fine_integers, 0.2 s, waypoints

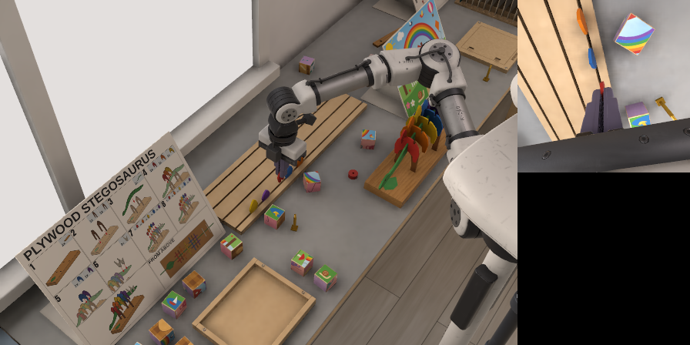R 684 164 78, 0 0 -100, -96 -26 0, 3. Base. Camera -103 800 1232, 53 -38 -75, -59 -81 -1
68420,16444,7824,-24920,19045,13,275,0,0,0

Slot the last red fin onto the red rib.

66177,12882,11724,-24929,19057,38,0,4,1,-1
